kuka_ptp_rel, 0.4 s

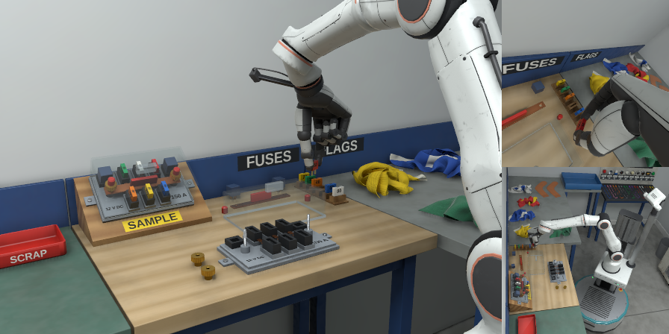R joints 61 23 82 -53 68 52, 309 -631 121, 1 3 -100, -44 -90 -3, 11, tips 22 44 176, 22 89 178, 9 64 89, -14 61 80, -31 60 72. Torso joints 402. Base. Camera 310 536 415, 13 -96 -26, -99 -12 -2

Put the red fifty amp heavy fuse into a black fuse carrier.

PTP_REL {A1 -2.08, A2 -15.63, A3 20.33, A4 16.00, A5 -19.83, A6 -21.90}
GRIP(0.0)
